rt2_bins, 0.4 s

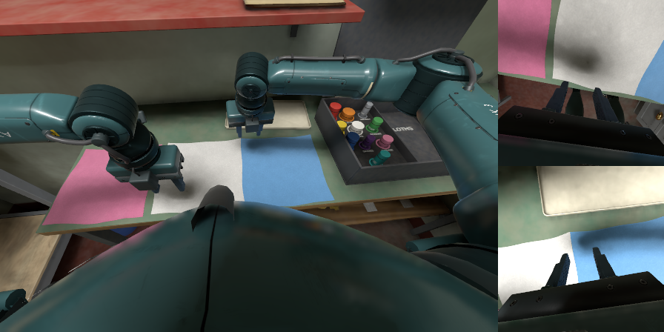R 484 -65 82, 29 -1 -96, -2 -100 1, 44. L 321 144 98, 6 0 -100, -6 -100 -1, 47. Base. Head -8 55. Camera 101 -10 458, 57 -8 -82, -14 -99 0

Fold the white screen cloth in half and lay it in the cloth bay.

0 138 186 111 128 138 123 153 128 110 109 127 127 126 146 128 128 128 128 128
